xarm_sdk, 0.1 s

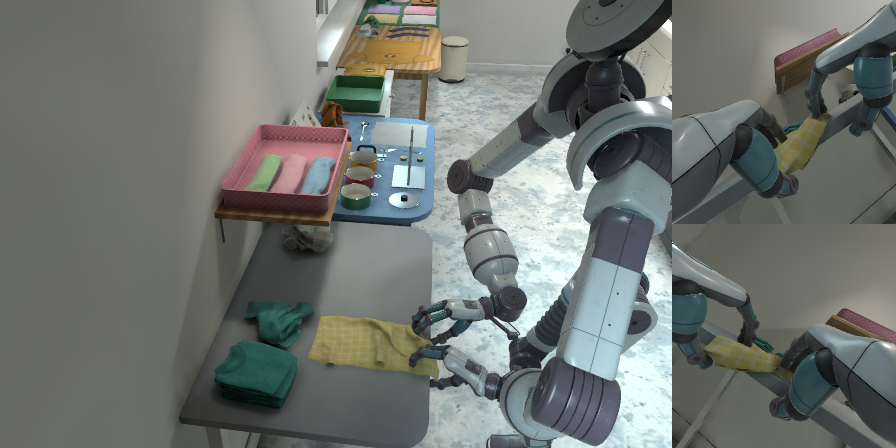R 392 99 740, 73 24 -64, 61 21 77, 59, tips 22 19 153, 30 97 155, 6 98 154. L 392 227 732, 73 -23 -64, -61 20 -77, 62, tips 21 -17 153, 30 -99 155, 6 -99 154. Base. Camera 456 1285 1892, 13 -82 -56, -99 -15 -1
right.set_servo_cartesian([391.7, 99.2, 740.3, 130.0, 0.5, 108.3])
right.set_gripper_position(419)
right.move_thumb(21.5, 18.6, 153.3)
right.move_index(29.7, 97.3, 154.7)
right.move_middle(5.7, 98.1, 154.3)
left.set_servo_cartesian([391.8, 226.9, 731.7, -129.9, 0.3, -107.4])
left.set_gripper_position(440)
left.move_thumb(21.2, -16.9, 153.0)
left.move_index(29.6, -98.6, 154.7)
left.move_middle(6.0, -99.1, 154.3)
base.move(0.0, 0.0, 0.0)

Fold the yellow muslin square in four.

right.set_servo_cartesian([389.3, 98.8, 742.4, 130.1, 0.5, 108.4])
right.set_gripper_position(387)
right.move_thumb(21.2, 21.4, 153.3)
right.move_index(29.7, 94.9, 154.7)
right.move_middle(5.7, 96.3, 154.2)
left.set_servo_cartesian([387.7, 227.4, 735.4, -129.8, 0.3, -107.5])
left.set_gripper_position(413)
left.move_thumb(21.2, -20.4, 153.0)
left.move_index(29.6, -96.7, 154.7)
left.move_middle(6.0, -97.3, 154.3)
base.move(-0.1, 0.0, 0.0)
